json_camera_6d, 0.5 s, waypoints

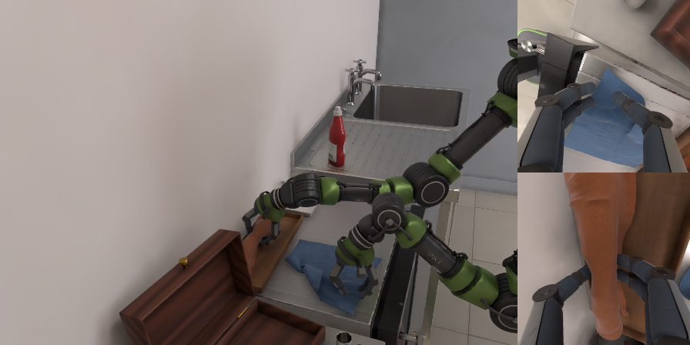R -6 188 1408, -33 77 54, 88 46 -13, 27, tips 0 -22 145, 12 23 147, -12 22 146. L 232 288 1161, 6 88 46, -100 2 10, 23, tips 0 20 145, 12 -19 146, -12 -19 146. Base. Camera 856, -5 -89 -46
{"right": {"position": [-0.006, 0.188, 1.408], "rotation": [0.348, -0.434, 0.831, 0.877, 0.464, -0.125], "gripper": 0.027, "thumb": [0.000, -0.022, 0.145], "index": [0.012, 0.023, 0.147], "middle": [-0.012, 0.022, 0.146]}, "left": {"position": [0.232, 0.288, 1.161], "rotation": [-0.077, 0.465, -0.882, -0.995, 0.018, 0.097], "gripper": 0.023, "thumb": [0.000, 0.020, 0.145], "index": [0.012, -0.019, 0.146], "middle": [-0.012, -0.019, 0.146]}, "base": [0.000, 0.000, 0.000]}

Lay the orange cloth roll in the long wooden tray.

{"right": {"position": [0.018, 0.204, 1.407], "rotation": [0.349, -0.427, 0.834, 0.884, 0.447, -0.141], "gripper": 0.012, "thumb": [0.000, -0.006, 0.139], "index": [0.012, 0.010, 0.142], "middle": [-0.012, 0.009, 0.142]}, "left": {"position": [0.232, 0.288, 1.161], "rotation": [-0.077, 0.465, -0.882, -0.995, 0.018, 0.097], "gripper": 0.023, "thumb": [0.000, 0.021, 0.146], "index": [0.012, -0.020, 0.146], "middle": [-0.012, -0.020, 0.146]}, "base": [0.000, 0.000, 0.000]}
